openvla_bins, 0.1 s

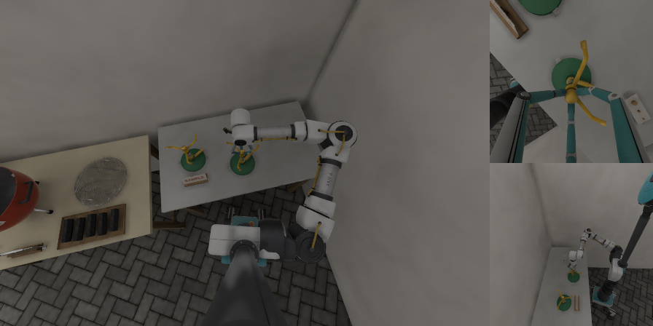R -17 -65 928, 0 36 93, 80 -56 21, 22, tips 0 -17 199, 15 8 199, -15 8 199. Base. Camera 1032, 0 -36 -93

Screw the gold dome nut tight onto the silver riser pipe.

128 128 128 128 129 131 12 128 124 129 132 129 129 124 132 129 128 128 128
